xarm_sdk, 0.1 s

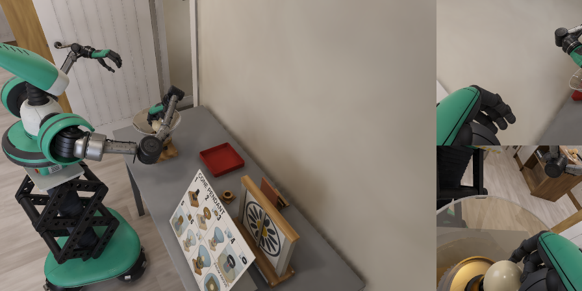R 475 -138 187, 0 1 -100, -57 82 1, 33, tips 15 13 124, 15 79 125, 6 43 70, -10 40 62, -21 40 56. L 508 263 338, 37 -51 -77, -45 63 -63, 35, tips 15 -22 124, 21 -72 125, 4 -72 125, -12 -72 121, -28 -75 109. Base. Camera -185 -1209 1141, 54 52 -66, 71 -71 2
right.set_servo_cartesian([475.1, -138.4, 186.8, 179.4, 0.1, -145.2])
right.set_gripper_position(291)
right.move_thumb(14.7, 13.4, 124.3)
right.move_index(15.2, 79.1, 125.3)
right.move_middle(6.2, 43.4, 69.8)
right.move_ring(-9.7, 40.0, 61.7)
right.move_little(-20.8, 39.6, 56.0)
left.set_servo_cartesian([507.8, 263.2, 337.9, -140.8, 0.0, -144.5])
left.set_gripper_position(309)
left.move_thumb(15.2, -22.0, 124.0)
left.move_index(21.1, -72.2, 124.9)
left.move_middle(4.3, -71.8, 125.0)
left.move_ring(-12.2, -72.0, 121.3)
left.move_little(-27.7, -74.8, 109.2)
base.move(0.0, 0.0, 0.0)

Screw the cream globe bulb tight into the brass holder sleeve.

right.set_servo_cartesian([475.4, -138.1, 186.9, 179.3, 0.1, -160.8])
right.set_gripper_position(159)
right.move_thumb(16.4, 33.3, 121.1)
right.move_index(16.9, 61.3, 122.3)
right.move_middle(6.2, 43.4, 66.8)
right.move_ring(-9.7, 40.0, 58.7)
right.move_little(-20.5, 40.0, 54.6)
left.set_servo_cartesian([507.6, 263.2, 338.1, -140.7, 0.0, -144.5])
left.set_gripper_position(308)
left.move_thumb(15.3, -21.4, 124.0)
left.move_middle(4.3, -71.7, 125.0)
left.move_ring(-12.1, -71.9, 121.2)
